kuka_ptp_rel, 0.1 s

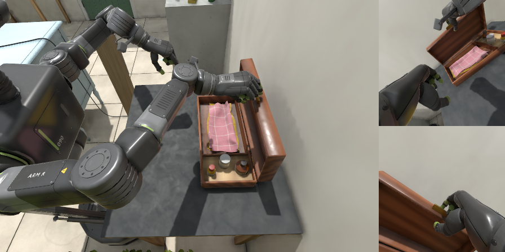R joints 110 4 -99 73 -151 67 -92, 698 61 242, 64 0 -77, 77 0 64, 24, tips 15 20 124, 15 74 126, 6 43 74, -10 40 66, -21 39 59. L joints 101 72 -68 134 71 -83 57, 428 252 204, 18 -1 -98, -98 8 -18, 25, tips 15 -19 124, 15 -74 125, 6 -44 74, -10 -40 66, -22 -39 59. Torso joints 232. Base. Camera 518 -359 670, -2 59 -81, 100 -1 -4

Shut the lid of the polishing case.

R: PTP_REL {A1 0.38, A2 0.81, A3 0.22, A4 3.14, A5 0.39, A6 2.08, A7 1.08}
R: GRIP(23.1)
L: GRIP(24.8)
